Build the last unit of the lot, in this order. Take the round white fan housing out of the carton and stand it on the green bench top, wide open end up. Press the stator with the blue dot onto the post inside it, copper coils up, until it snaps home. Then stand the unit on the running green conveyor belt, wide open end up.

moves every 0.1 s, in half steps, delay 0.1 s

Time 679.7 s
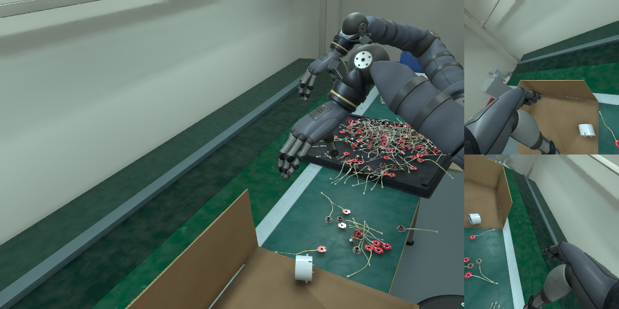C530 R563603516500600500402500480096t515488623i521606624m504606625r487607622l472604602e656580552 L531599407500600500598500520096t515512623i521394624m504394625r487393622l472396602e603584355

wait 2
Ri501500500r500489501l500498501
Ri502500500m501500500r500458494l502476507
Rm502500500r502436467l506446496
Rm502500500r503448447l507439468
Ri501500500r502476456l504462454
Rl502488463
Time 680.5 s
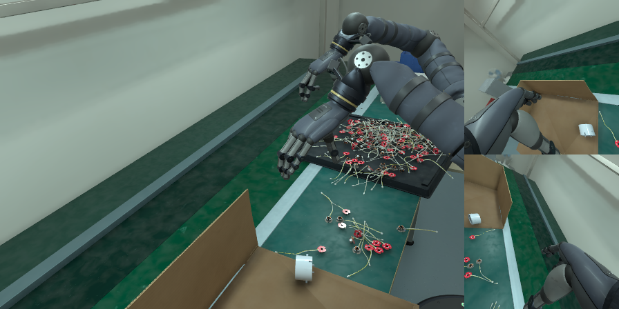C530 R563603516500600500402500480096t515488623i523606624m506606625r489543592l477551598e656580552 L531599407500600500598500520096t515512623i521394624m504394625r487393622l472396602e603584355

Rl500500483
Rt500501500i500499500m500499500r500501495l501500494
R499512492498498501500t500505501i500493501m500495500
R494528481496492500500
R488550468495488498500t500506501m500495500
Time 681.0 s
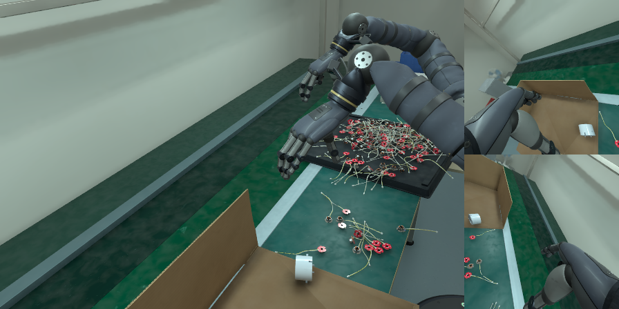C530 R563604516500600499402499480096t515489623i524603625m506605625r490540567l479539560e655581553 L531599407500600500598500520096t515512623i521394624m504394625r487393622l472396602e602584355

R482568455493484499500m500499500
R482580449490482498500t500508502i500496501m500497501r500500499l500500499
R480582445488480499500t500501500i501500500m500498500l500501500
R480582445488480499500t500499500i500501500l500500501e459548507
R480582445488480499500l500500501
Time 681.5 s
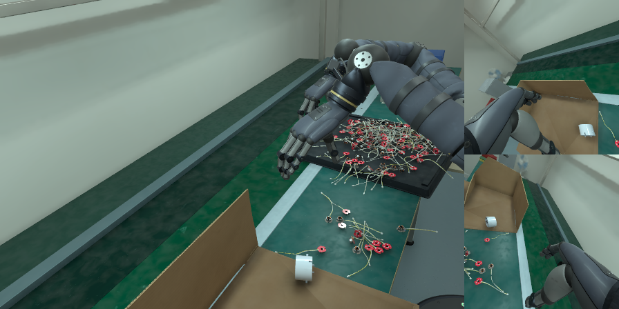C530 R558624502502600491407499463085t515498625i524597626m506599626r490540566l479539559e645594556 L531599407500600500598500520096t515512623i521394624m504394625r487393622l472396602e602584355

R482568449491482500500
R485548461494484501500e450602500
R489536470494488501500
R488532473493490499500
R487534464493488499500
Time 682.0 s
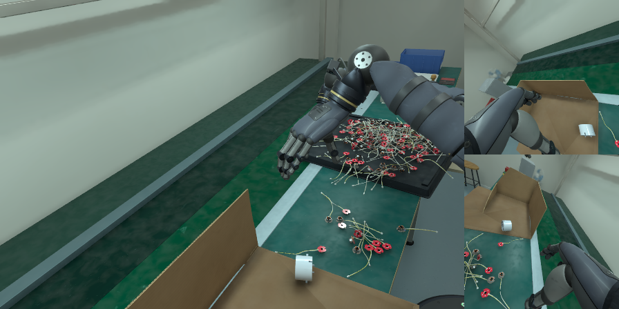C530 R554639491505599484413496450089t515495625i524599626m506599625r490540566l478539560e633620555 L531599407500600500598500520096t515512623i521394624m504394625r487393622l472396602e602584355

R480546445491480500500
R476556430488474499500
R472556421486472498500
R468550418484470498500
R469544415484470498500
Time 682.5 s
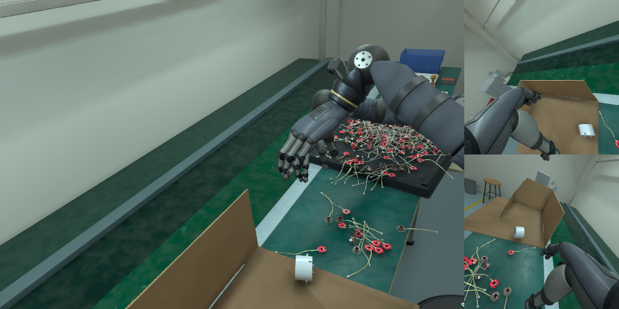C530 R548653473512596475426492433089t515495625i524599626m506599625r490540566l478539560e617642542 L531599407500600500598500520096t515512623i521394624m504394625r487393622l472396602e602584355

R469538415484470498500
R469532415484470498500
R469528415484470498500
R469524415484470498500
R469522415484470498500
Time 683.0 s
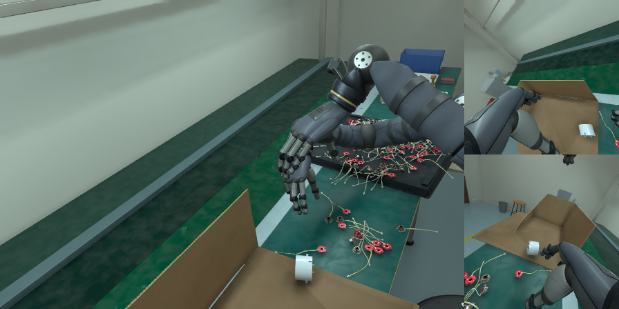C530 R540662450523591466448482417089t515495625i524599626m506599625r490540566l478539560e601653522 L531599407500600500598500520096t515512623i521394624m504394625r487393622l472396602e603584355

R467522416484470498500
R467522416484470498500
R468522418486470498500
R473520424486474498500
R479514442488480499500
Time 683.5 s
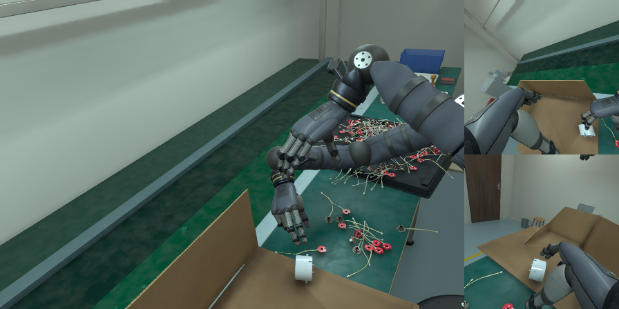C530 R531668427536585461473470409089t515495625i524599626m506599625r490540566l478539560e587653496 L531599407500600500598500520096t515512623i521394624m504394625r487393622l472396602e603584355

R486510463494486501500
R493504484
hold
hold
hold
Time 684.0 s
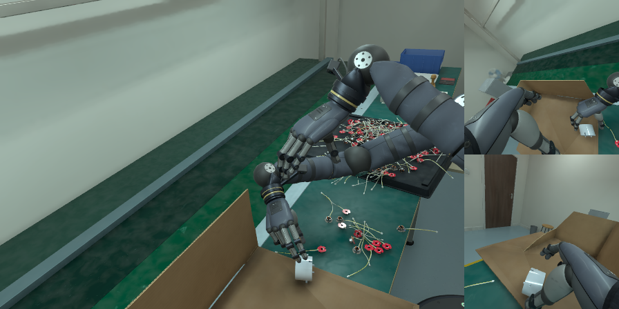C530 R529669420539583461480466408089t515495625i524599626m506599625r490540566l478539560e584650488 L531599407500600500598500520096t515512623i521394624m504394625r487393622l472396602e603584355

hold
R499520494
R497540488499502498500
R495550483r500500501
R494550481500502500500
